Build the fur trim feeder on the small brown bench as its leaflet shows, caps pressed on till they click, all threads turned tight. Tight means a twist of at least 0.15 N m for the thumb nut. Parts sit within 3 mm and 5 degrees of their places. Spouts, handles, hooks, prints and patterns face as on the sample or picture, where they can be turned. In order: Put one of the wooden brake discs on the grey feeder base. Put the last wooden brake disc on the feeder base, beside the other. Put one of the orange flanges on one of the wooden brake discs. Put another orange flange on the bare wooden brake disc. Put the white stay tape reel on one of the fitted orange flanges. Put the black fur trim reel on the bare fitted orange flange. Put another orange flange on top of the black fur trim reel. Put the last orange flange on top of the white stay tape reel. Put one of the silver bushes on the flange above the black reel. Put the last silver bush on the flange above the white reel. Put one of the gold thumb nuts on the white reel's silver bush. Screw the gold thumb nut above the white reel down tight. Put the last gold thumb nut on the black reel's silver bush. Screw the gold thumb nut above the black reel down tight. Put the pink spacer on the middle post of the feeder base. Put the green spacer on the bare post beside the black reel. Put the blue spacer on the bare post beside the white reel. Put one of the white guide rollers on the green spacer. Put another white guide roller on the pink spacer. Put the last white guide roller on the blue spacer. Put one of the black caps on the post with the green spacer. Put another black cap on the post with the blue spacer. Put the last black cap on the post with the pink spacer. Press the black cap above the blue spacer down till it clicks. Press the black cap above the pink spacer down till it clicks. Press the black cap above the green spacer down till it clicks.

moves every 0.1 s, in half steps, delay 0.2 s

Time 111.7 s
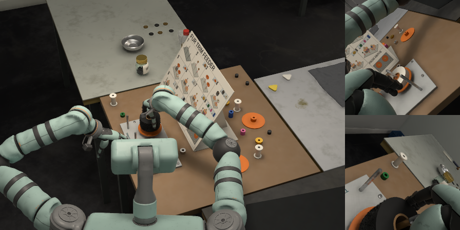C543 R479837611500600501456499590071t513499605i518583606m503582605e545810543 L450823554500600500409500459081t513511603i518411604m504411606e364797516

R503480496
hold
hold
hold
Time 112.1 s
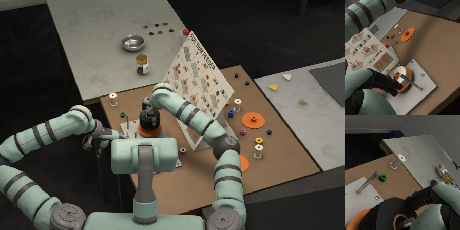C543 R479835611500600501456499590071t512499605i517583606m504582606e544807542 L450823554500600500409500459081t513511603i518411604m504411606e364797516

hold
R503498496
R501498497
R502500499
R502504499
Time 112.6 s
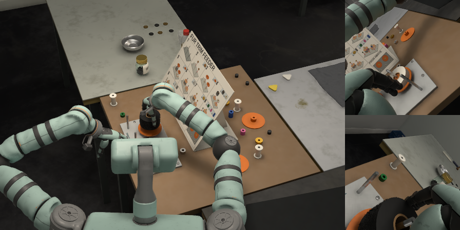C543 R479835611500600501456499590071t512499605i517583606m504582606e544807542 L450823554500600500409500459081t513511603i518411604m504411606e364797516

R501506497
R501506497
R503504496
R503504496
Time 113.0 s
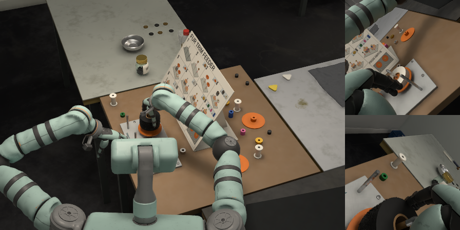C543 R478836611500600501456499590071t512499605i517583606m504582606e544808543 L450823554500600500409500459081t513511603i518411604m504411606e364797516

R503504496
R501502497
hold
hold
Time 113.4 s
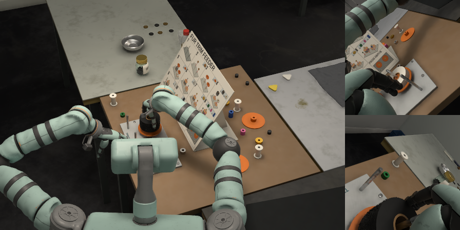C543 R478838611500600501456499590071t512499605i517583606m504582606e545809543 L450823554500600500409500459081t513511603i518411604m504411606e364797516

R503496496
hold
R504498498
R504502498
R504504498
R504506498
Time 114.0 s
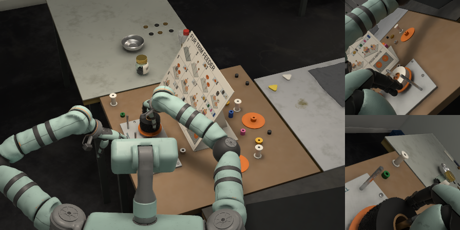C543 R479839611500600501456499590071t512499605i517583606m504582606e545810543 L450823554500600500409500459081t513511603i518411604m504411606e364797516

R503504496
hold
R503498496
hold
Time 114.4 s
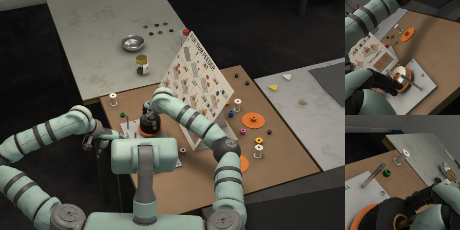C543 R479841611500600501456499590071t512499605i517583606m504582606e545811543 L450823554500600500409500459081t513511603i518411604m504411606e364797516

hold
Rt500509501i500494501m500498500
Rt500499500i500499500m500499500
Ri500501500m500501500
Rt500499500i500502500m500502500
Rt500499500i500502500m500503500
R501494497t500498500i500501500m500503500
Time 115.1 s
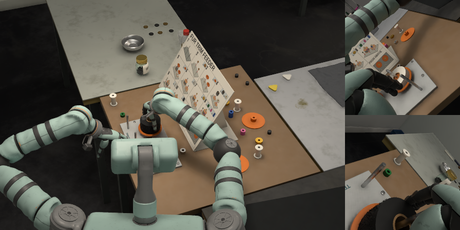C543 R479841611500600501456499590075t512496604i518585605m504582606e545811543 L450823554500600500409500459081t513511603i518411604m504411606e364797516

R501484497t500494499i500501500m500505500
R503474496t500494498i500502499
R503466496t501496499i500502499m500503499
R503464496
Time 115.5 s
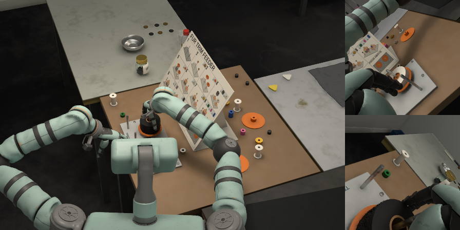C543 R479839611500600501456499590081t512492604i518587605m504587606e545810543 L450823554500600500409500459081t513511603i518411604m504411606e364797516

R501476497m500501499
R501490497i500504499
hold
hold
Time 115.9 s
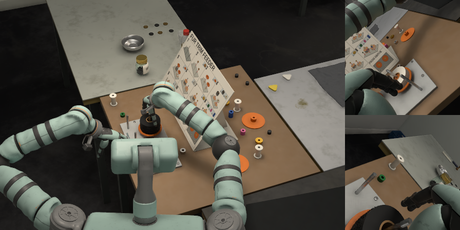C543 R479834611500600501456499590081t513489603i518585605m504589605e544807542 L450823554500600500409500459081t513511603i518411604m504411606e364797516

R503476496t500506501i500495500m500494500
R503452496t500511501i500488500m500488500
R503428496t500512501i500489500m500488500
R503408496t500513500i500493499m500488500
